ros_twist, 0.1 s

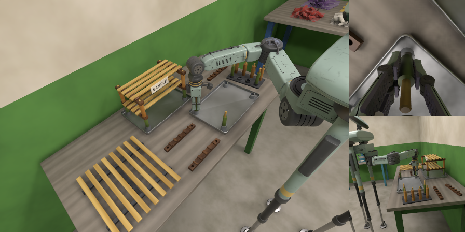R 664 105 826, -1 1 -100, 76 -65 -1, 17. Base. Camera 99 607 1552, 58 -36 -73, -61 -78 -10

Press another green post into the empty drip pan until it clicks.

twist: {linear: {x: 0.000, y: 0.000, z: 0.000}, angular: {x: 0.00, y: 0.00, z: 0.00}}
gripper: {position: 0.031}
cmd_vel: {linear: {x: 0.000, y: 0.000}, angular: {z: 0.00}}
